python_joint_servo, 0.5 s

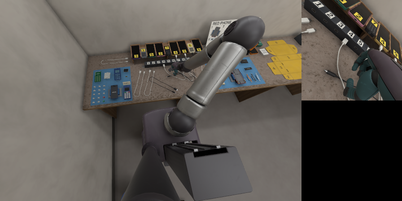R joints 42 51 22 111 -24 -12 -13, 525 -128 47, 0 -1 -100, 100 10 0, 11, tips 18 29 107, 17 65 108, 6 44 74, -10 40 66, -21 39 59. Torso joints 735. Base. Camera -3 144 794, 36 -5 -93, -13 -99 0
arm.servo_j([0.727, 0.890, 0.379, 1.941, -0.420, -0.203, -0.228])
arm.gripper.move(0.011)
arm.move_thumb(0.018, 0.029, 0.107)
arm.move_index(0.017, 0.065, 0.108)
arm.move_middle(0.006, 0.044, 0.074)
arm.move_ring(-0.010, 0.040, 0.066)
arm.move_little(-0.021, 0.039, 0.059)
torso.move(0.735)
base.move(0.000, 0.000, 0.000)

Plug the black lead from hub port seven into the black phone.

arm.servo_j([0.724, 0.948, 0.386, 1.945, -0.460, -0.237, -0.255])
arm.move_middle(0.006, 0.043, 0.074)
arm.move_ring(-0.010, 0.041, 0.066)
